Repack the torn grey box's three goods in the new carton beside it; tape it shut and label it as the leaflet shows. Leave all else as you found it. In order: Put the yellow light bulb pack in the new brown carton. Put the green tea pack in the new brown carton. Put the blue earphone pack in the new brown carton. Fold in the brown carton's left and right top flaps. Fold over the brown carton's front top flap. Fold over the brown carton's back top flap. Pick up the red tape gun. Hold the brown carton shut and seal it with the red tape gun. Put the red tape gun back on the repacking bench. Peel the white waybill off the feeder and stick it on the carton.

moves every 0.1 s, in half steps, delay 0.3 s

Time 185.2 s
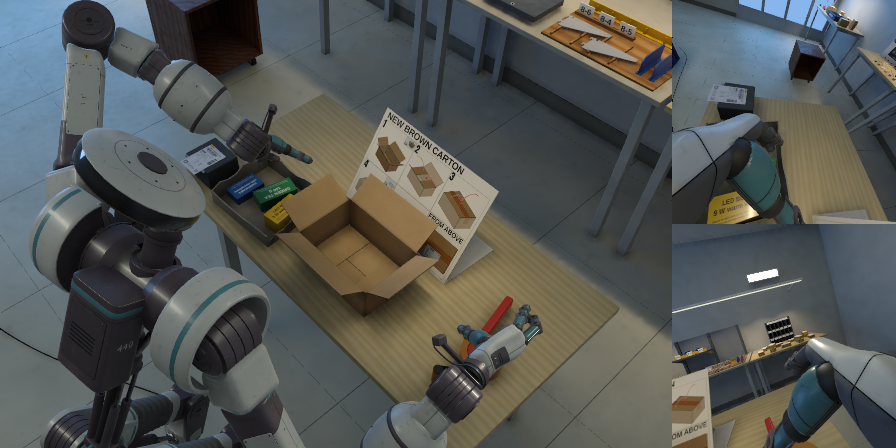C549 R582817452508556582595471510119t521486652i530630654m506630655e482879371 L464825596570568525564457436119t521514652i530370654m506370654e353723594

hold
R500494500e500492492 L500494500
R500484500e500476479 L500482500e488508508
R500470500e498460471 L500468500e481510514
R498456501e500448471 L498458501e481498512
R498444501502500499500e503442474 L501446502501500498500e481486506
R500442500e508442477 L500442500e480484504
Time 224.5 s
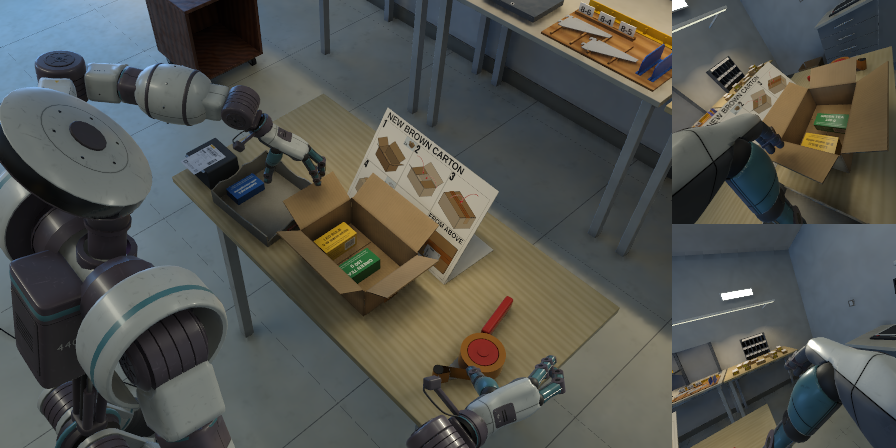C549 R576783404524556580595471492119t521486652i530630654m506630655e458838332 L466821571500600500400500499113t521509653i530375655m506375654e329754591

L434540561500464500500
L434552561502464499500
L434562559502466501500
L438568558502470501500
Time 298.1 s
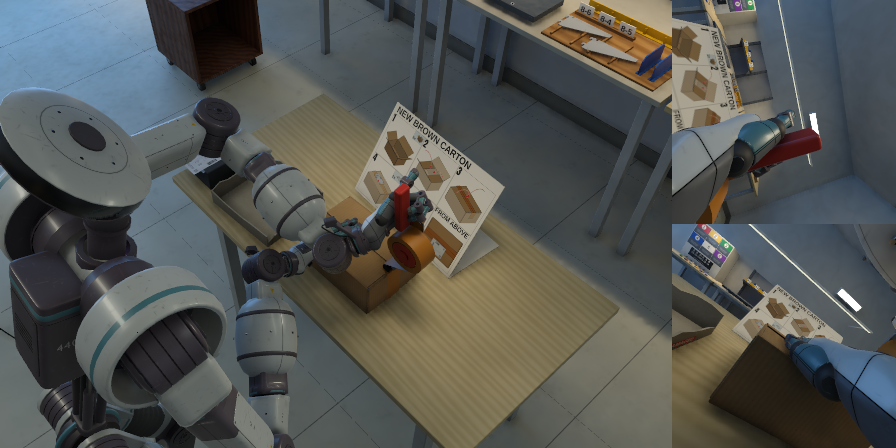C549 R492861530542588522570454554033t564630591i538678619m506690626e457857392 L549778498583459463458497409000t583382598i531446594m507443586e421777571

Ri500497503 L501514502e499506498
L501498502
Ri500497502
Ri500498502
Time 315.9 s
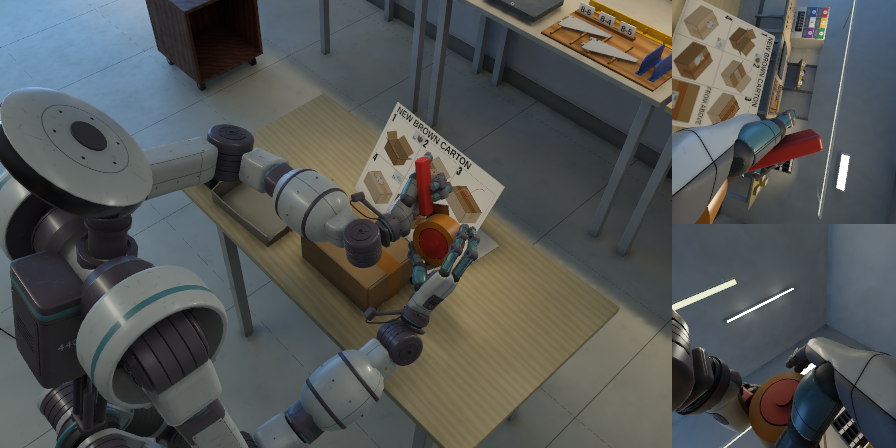C549 R554794494516470594564431467119t522475646i530634652m506635652e441860391 L562766511586449503474451417000t584382598i531449593m507445585e430787559

hold
Ri500496501 L498498501
Rt500502501i500498500m500498501
Rt500504502i500499501m500497501
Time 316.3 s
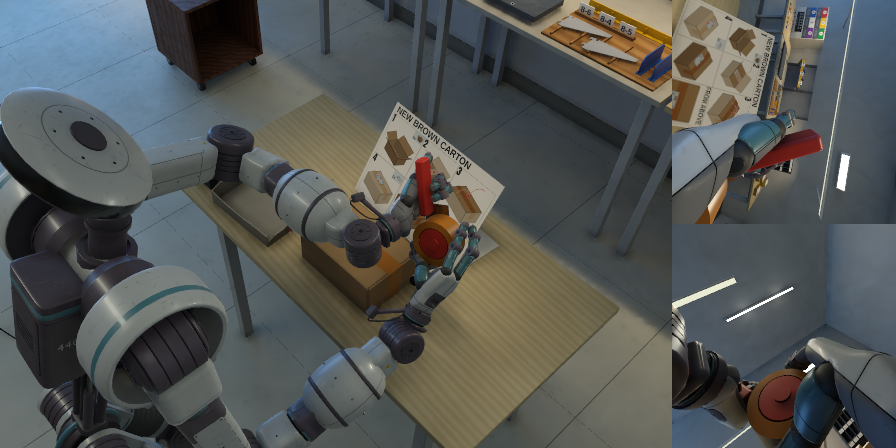C549 R555795495516470594564431467119t522475645i530628654m506631654e442860392 L562766511586449503474451416000t584382598i531449593m507445585e430787559

L500498500
Ri500501500m500498501
Rt501503502i500499500m500497500
hold
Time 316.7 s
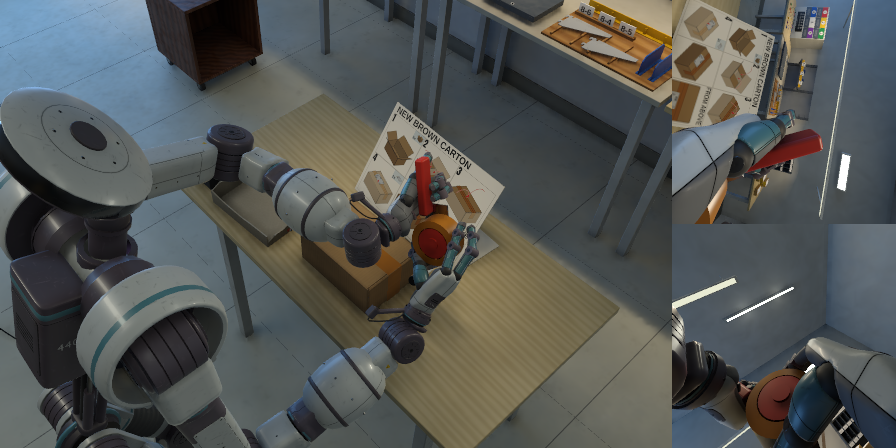C549 R555795495516470594564431467119t521478646i530622656m506628655e442860392 L562766511586450503474451417000t584382598i531449593m507445585e430787559

hold
Rt500503501i500499500m500499500
Rm500499500
Rt500503501i500499500
Rm500499500
Rt501502501
Rt501502501i500499500m500499500
hold
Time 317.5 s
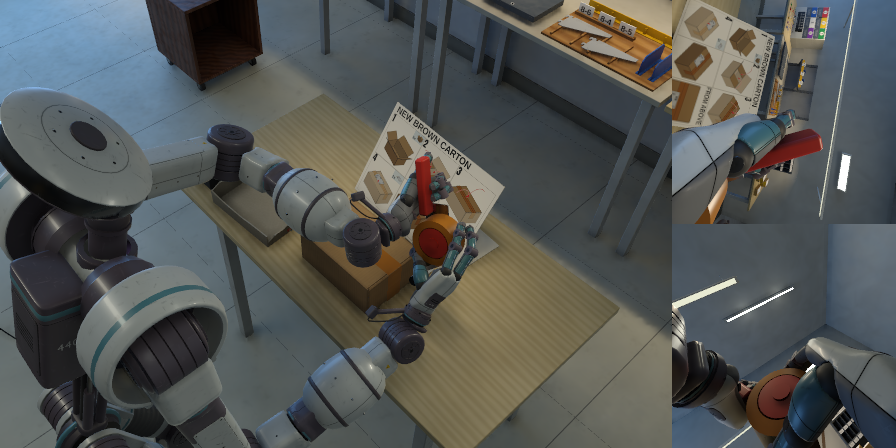C549 R555795495516470594564431467119t521482648i530620656m506624655e442860392 L562766511586450503474451417000t584382598i531449593m507445585e430787559

Rt501502501m500499500
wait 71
R498502494i500502500m500501500
R495504489t500502502i500506499m500504500
R492506488i500510498m500508499
R492504488i500509498
R495504491t501503501m500505499
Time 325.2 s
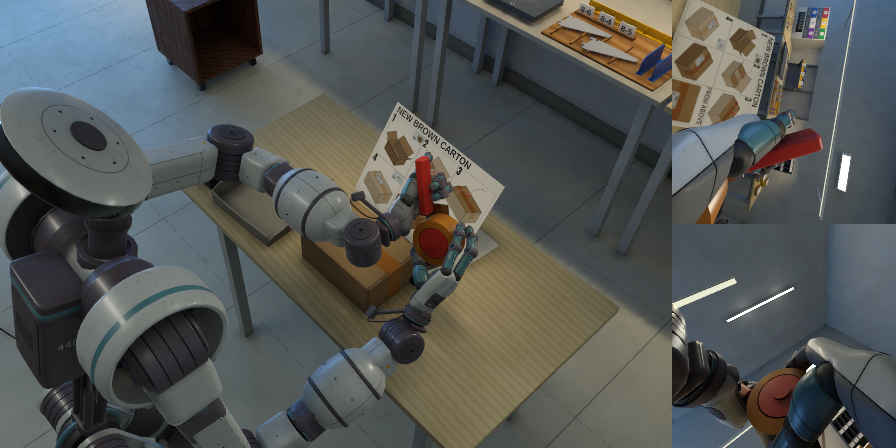C549 R555795494516470594564431467118t521483649i530620656m506623655e442860392 L562766511586450503475451417000t584382598i531449593m507445585e430787559

Rt501502501
hold
Rt501502501
hold
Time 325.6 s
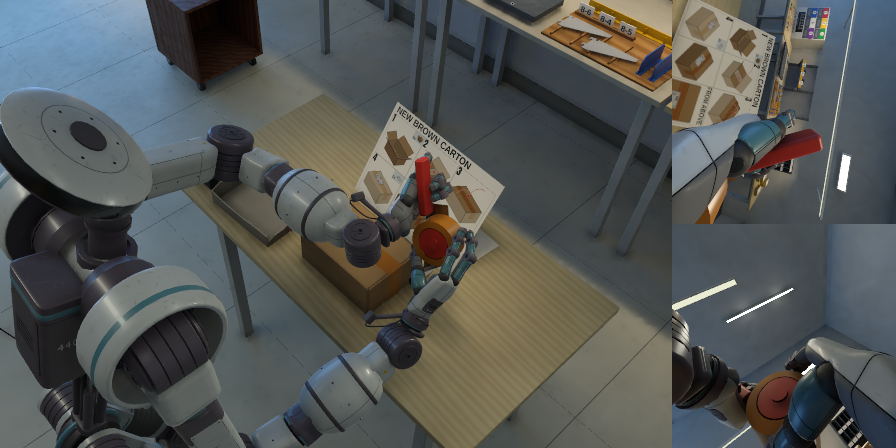C549 R554796492516470594564431467119t521484651i530629654m506630654e440860390 L562766511586450503475451417000t584382598i531449593m507445585e430787559

Rt501501501i500496501m500497501
Ri500493501m500494501
Rt501500500i500491500m500491500
Rt500502500i500502499m500490500
Ri500507498m500489500
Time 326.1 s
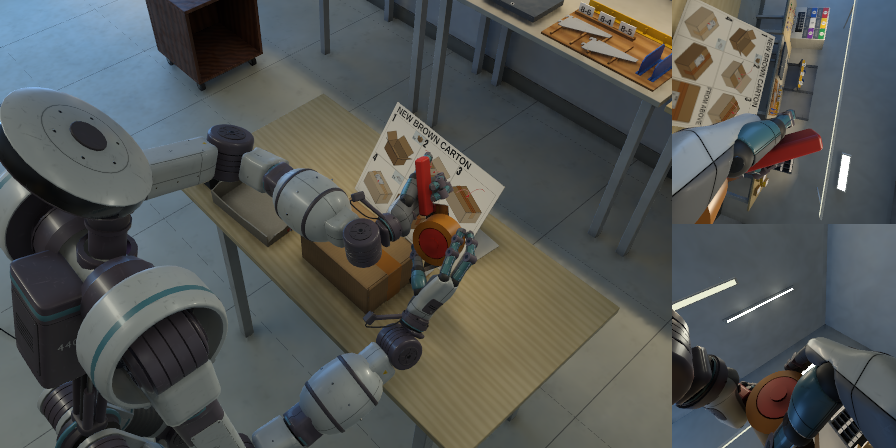C549 R554796492516470594564431467119t521484651i529625655m506630654e440860390 L562766511586449503474451417000t584382598i531449593m507445585e430787559

Rm500489500
Rt500509503i500493501m500499500
Rt500520505i500483503m500499501
Rt501530505i500478502m500497500
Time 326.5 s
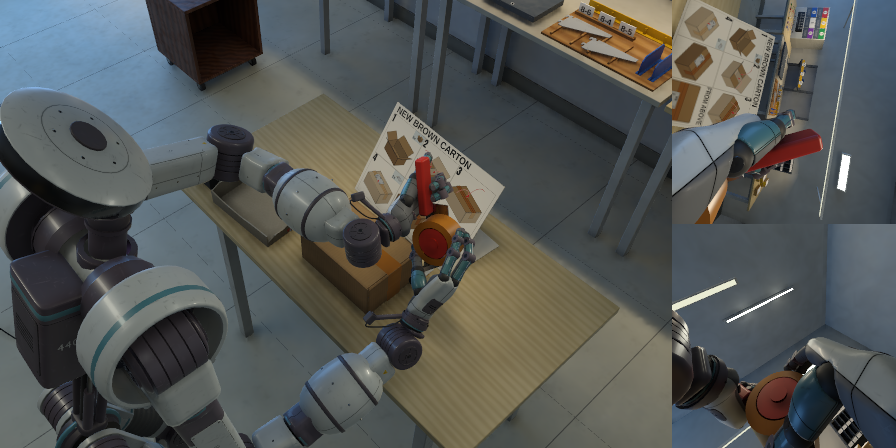C549 R554796492516470594564431467117t521485651i530627654m506617654e440860390 L562766511586450503474451417000t584382598i531449593m507445585e430787559

Rm500494500
Rt502529504i500481500m500488499
Rt501527504
Ri499482500
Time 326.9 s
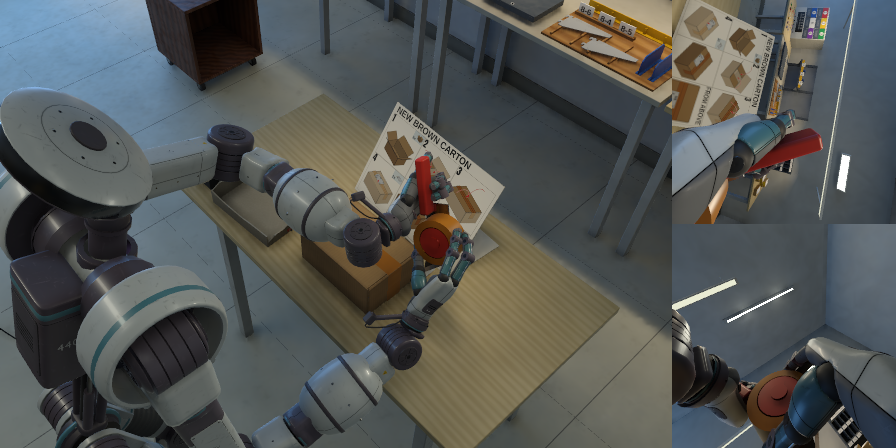C549 R554796492516470594564431467102t520493653i530616656m506616655e440860390 L563766511586449503474451417000t584382598i532449593m507445585e430787559

hold
hold
L500498500498500501500
hold
hold
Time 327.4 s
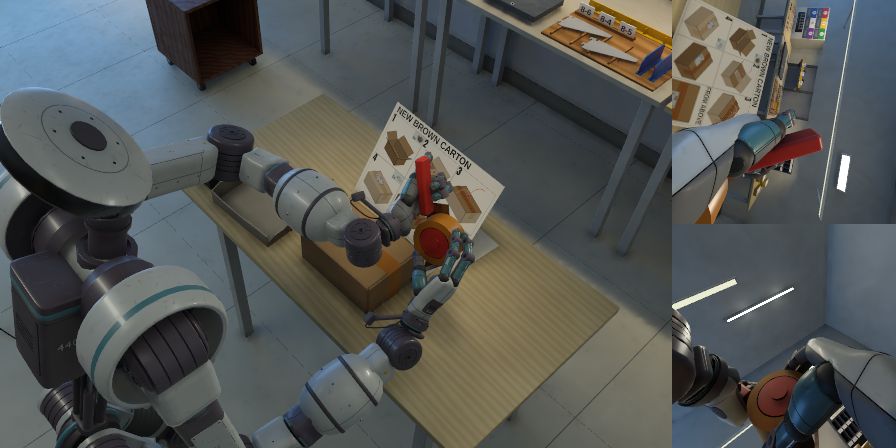C549 R554796492516470594564431467102t520493653i530615655m506615655e440860389 L563766511586449503475451417000t584382598i532449593m507445585e430787559

hold
L498500499500500500500i500500495m501499496
Li500492511m500496515
Rt503527504 Li501470530m500473543
Li502454533m500455549
L500500500i502460523m500455534
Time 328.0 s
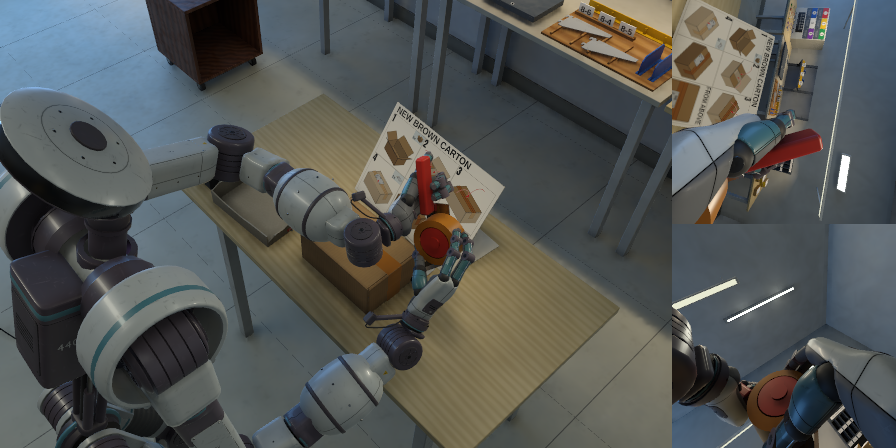C549 R554796492516470594564431467101t520493654i530615655m506615655e441860389 L563765511586449504475451417000t584382598i531449593m507445585e430787559

Li501478508m500472512
Li500491502m500489503
Lm500496501
hold
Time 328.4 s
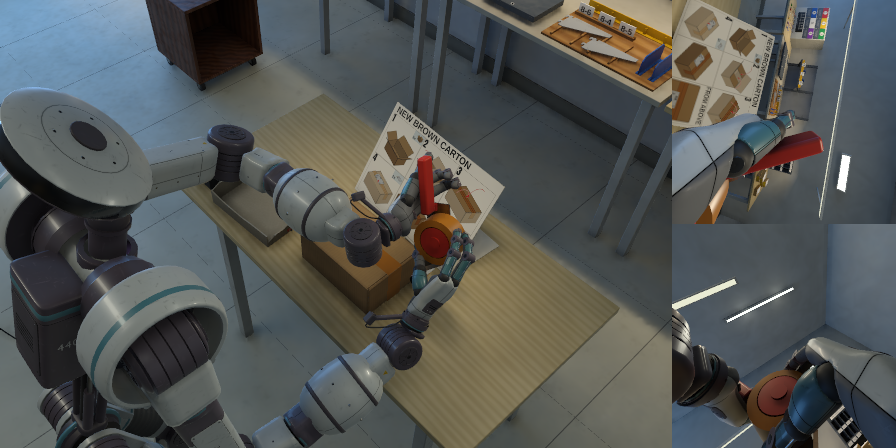C549 R554796492516470594564431467102t520493654i529615655m505615654e440860389 L563766511586449503475451417000t583382598i533408628m507406635e430787559

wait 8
Rt501527504i500481501
L498500499502500499500
hold
hold
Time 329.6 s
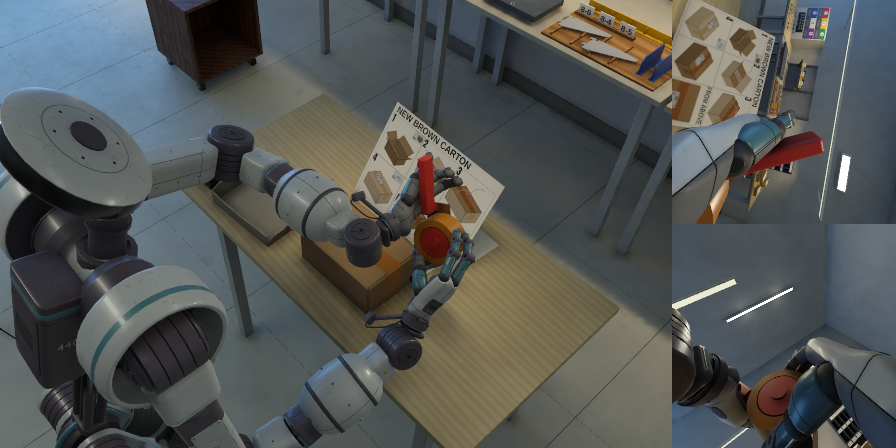C549 R554796492516470594564431467102t521493654i529616655m505615654e440860390 L563766511586449504475451417000t583382598i533399630m507395638e430787559

L484508511
L466518520e465508525
L446526530e450510535
L431528535e435512542
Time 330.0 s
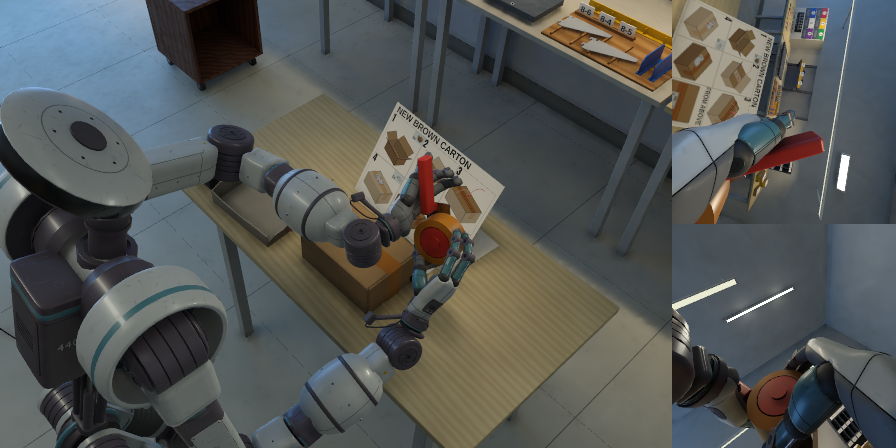C549 R554796492516470594564431467103t520492653i529616655m505615654e440860390 L561766512586449503475452416000t583382598i533399630m507395638e429788560

L417534537502502501500e422514546
R500498500500502500500 L412534536508504500500e414508550
R503504495497502505500t501526504 L423532535518506503500e415494552
R507512490495502510500 L437528533527510507500e419478551
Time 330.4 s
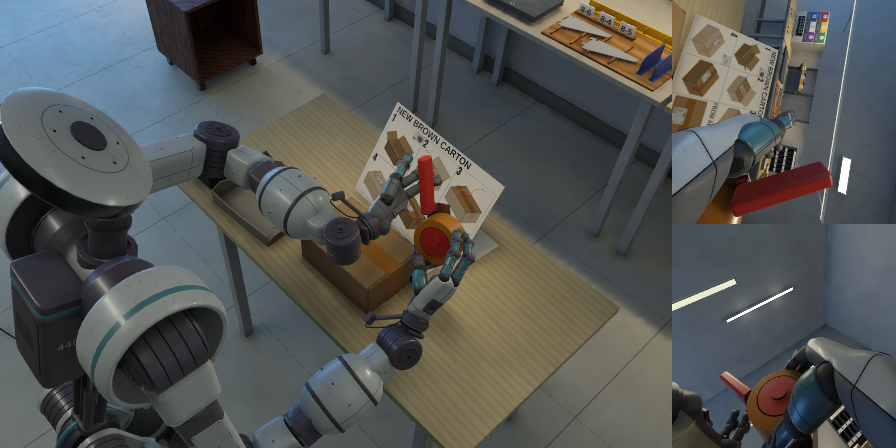C549 R554796492516470594564431467103t520492653i529616655m505615654e440860389 L550772518586450503475451416000t583382598i533399630m507395638e420790565

R512516484491504513500 L450522529533512507500e426468546
R515522481488506516500 L459522524533512507500e433466540
R517526479487506518500 L465520523534512509500e438464537
R516526477487506518500 L465518525534512509500e439462534
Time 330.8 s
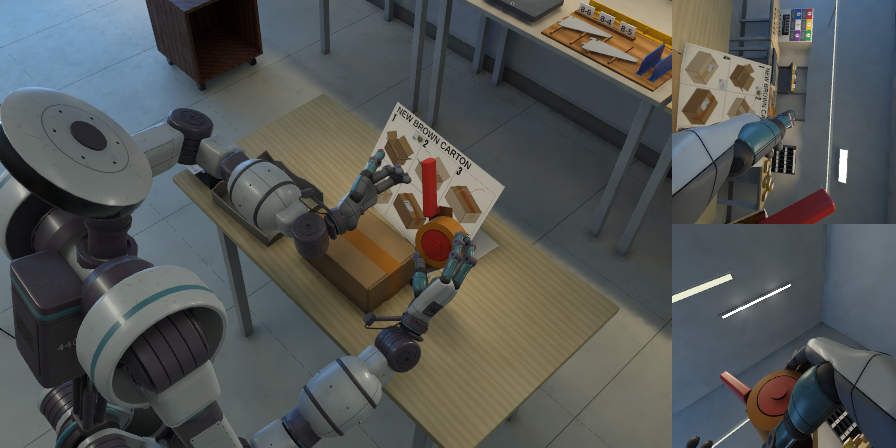C549 R555799490519474595567433469103t520492653i529615655m505615654e440860387 L534779525588454491472463411000t583382598i533399630m507395638e402788576

R518528476487506518500 L464520525534512509500e438462530
R518528476485506521500 L463518523533512507500e437462529
R518526476485506521500 L463518523534512509500e438462524
R518530476485506519500 L465520523534512509500e440462522
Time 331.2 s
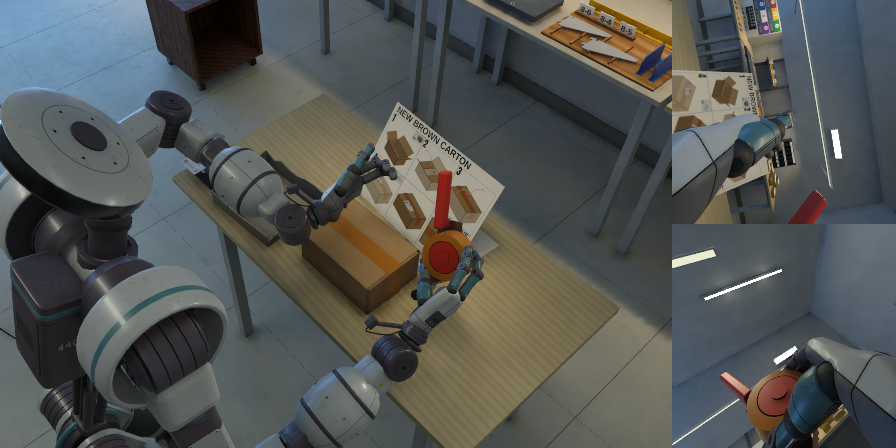C549 R559805486525487596575439472103t520492653i529615655m505615654e439859378 L526784529589464473466484407000t583382598i533399630m507395638e388781584

R519526478485506519500 L465516523534512509500e443460519
R519528478485506521500 L465516523534512509500e442462517
R521530477485506521500 L463518523532512509500e444464514
R521528477485506519500 L463518523532512509500e445466512
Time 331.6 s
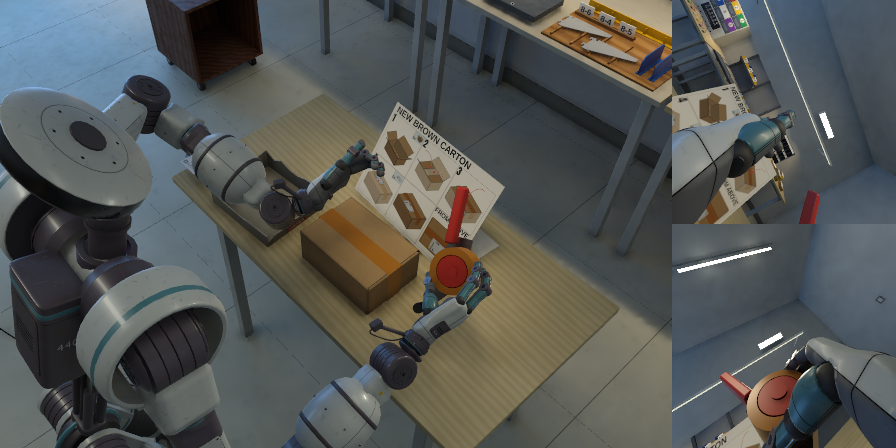C549 R564812480530502595582448475103t520492653i529615655m505615654e442857367 L518789533588478458458505409000t583382598i533399630m507395638e375773590

R520526475485506519500 L465516523534512509500e446466509
R520528475485506521500 L467516522534512509500e450466508
R519526478485506521500 L464516521534512509500e452468506
R519528478485504519500 L464516521531512508500e451470504
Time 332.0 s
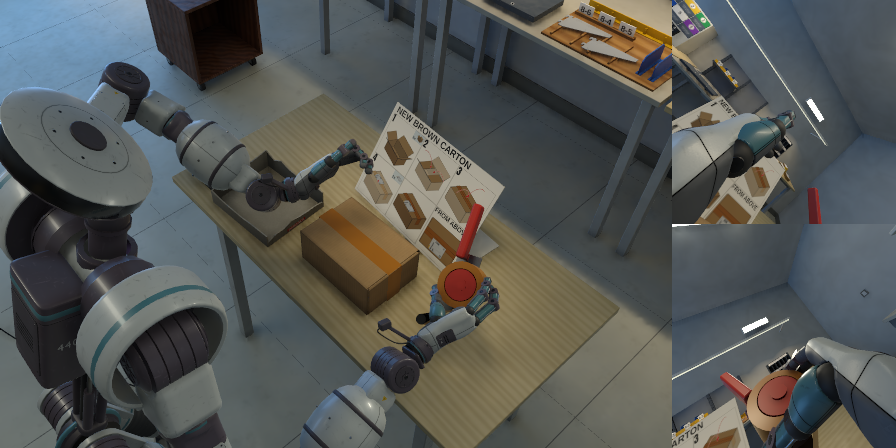C549 R569821475533520592589460477103t520492653i529616655m505615654e449852354 L509794538585499447449526418000t583382598i533399630m507395638e360763593

R521526477485504519500 L464516521531512508500
R522528477485506521500 L466516520534512509500
R521530477483506521500 L466518520534512509500
R521528477483506520500 L466514518532512509500
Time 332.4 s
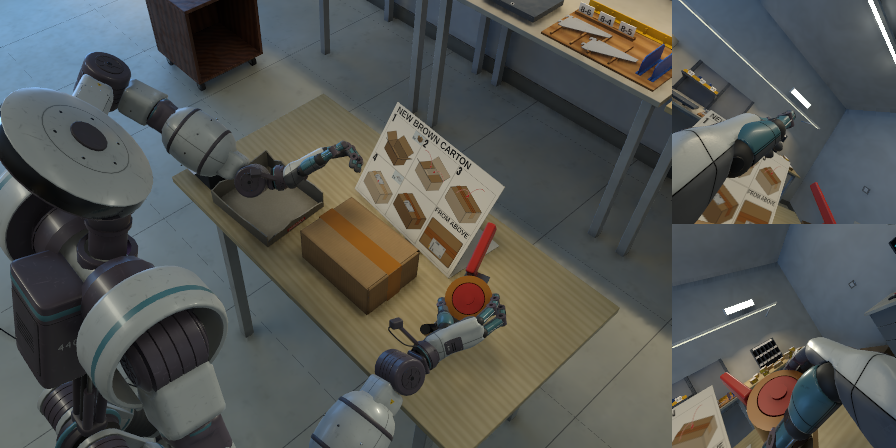C549 R573827470532533589593470478103t520492653i529616655m505615654e455848347 L503798541580515442442540429000t583382598i533399630m507395638e352758594

R521526479485506519500 L464516519532512509500
R521526479485506521500e545468476 L464516519534512509500e464470498
R521526479485506521500t501525504i499480501m501489500 L466516518534512509500e466470497
R521526479485504519500 L468516518532512509500e470472496
